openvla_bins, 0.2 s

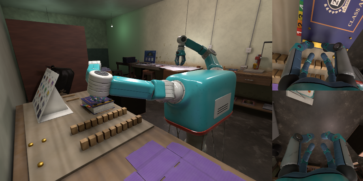R 406 -245 1210, 2 95 30, -15 -30 94, 28, tips 0 -21 123, 21 0 123, 0 21 124, -21 0 123. L -243 58 852, 2 95 30, -17 -30 94, 29, tips 0 21 123, 21 0 123, 0 -21 123, -22 0 123. Base. Camera 410, -1 -95 -30

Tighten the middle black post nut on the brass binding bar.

128 128 128 128 128 128 57 128 128 128 128 128 128 128 128 128 128 128 128 134 127 132 127 51 103 60 128 128 128 128 128 128 128 128 128 128 128 128 128 128 128
